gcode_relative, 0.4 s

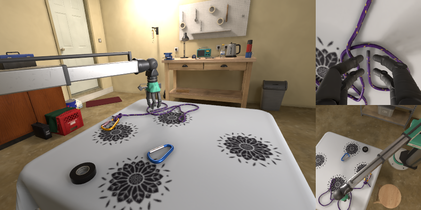R 543 960 747, 0 0 -100, -79 62 0, 20, tips 18 -18 146, 18 18 147, -18 18 147, -18 -18 147. Camera 959 167 1072, -41 84 -34, 90 42 -5

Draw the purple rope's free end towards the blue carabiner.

G91 G1 X0.0 Y0.1 Z-13.8 A0.0 B0.0 C0.0 S20.3
